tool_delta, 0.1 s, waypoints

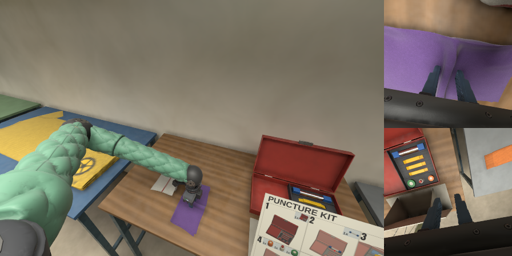R 725 402 250, 0 100 0, 92 0 -39, 26. L 2 744 421, 0 100 0, 44 0 90, 31. Base. Camera 758, 0 56 83, 100 0 0

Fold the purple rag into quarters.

R501500499500500500500 L501500503500500500490 B500500500
